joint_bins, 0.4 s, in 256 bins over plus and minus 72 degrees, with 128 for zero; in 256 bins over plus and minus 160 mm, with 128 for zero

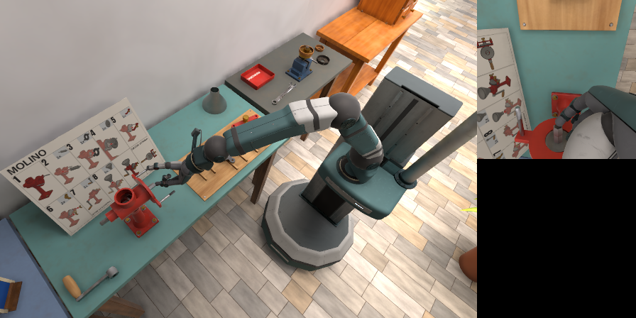R joints 33 34 79 19 -169, 680 -429 199, 77 -63 -11, 0 17 -98, 45, tips 15 6 124, 15 88 125, 6 44 74. Torso joints 472. Base. Camera 835 3 944, -44 -34 -83, -70 71 9

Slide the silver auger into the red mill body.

131 119 143 122 137 187 128 114 127 129 146 127 128 128 128 128 128 128 128
